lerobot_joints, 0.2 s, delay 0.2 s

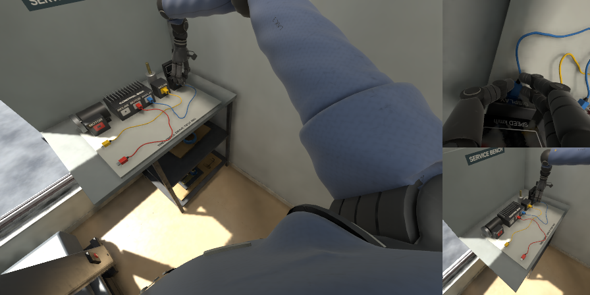R joints 104 12 -131 49 -66 44 -4, 1026 -169 65, -7 15 -99, -69 70 16, 8, tips 0 -15 174, 15 14 177, -15 18 179. Torso joints 590. Base. Camera 127 -33 598, 56 -23 -79, -38 -92 0
{"j1.pos": 104.4, "j2.pos": 11.7, "j3.pos": -131.2, "j4.pos": 48.5, "j5.pos": -65.7, "j6.pos": 44.3, "j7.pos": -3.7, "grip.pos": 5, "thumb_x.pos": 0.0, "thumb_y.pos": -15.0, "thumb_z.pos": 174.1, "index_x.pos": 15.2, "index_y.pos": 13.8, "index_z.pos": 176.5, "middle_x.pos": -15.2, "middle_y.pos": 17.5, "middle_z.pos": 179.0, "t1.pos": 589.8, "forward.pos": 0.0, "left.pos": 0.0, "turn_left.pos": 0.0}

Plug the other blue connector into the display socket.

{"j1.pos": 104.2, "j2.pos": 11.3, "j3.pos": -131.6, "j4.pos": 47.7, "j5.pos": -65.8, "j6.pos": 45.0, "j7.pos": -4.1, "grip.pos": 21, "thumb_x.pos": 0.0, "thumb_y.pos": -29.2, "thumb_z.pos": 176.7, "index_x.pos": 15.2, "index_y.pos": 27.2, "index_z.pos": 178.1, "middle_x.pos": -15.2, "middle_y.pos": 27.4, "middle_z.pos": 178.2, "t1.pos": 589.8, "forward.pos": 0.0, "left.pos": 0.0, "turn_left.pos": 0.0}
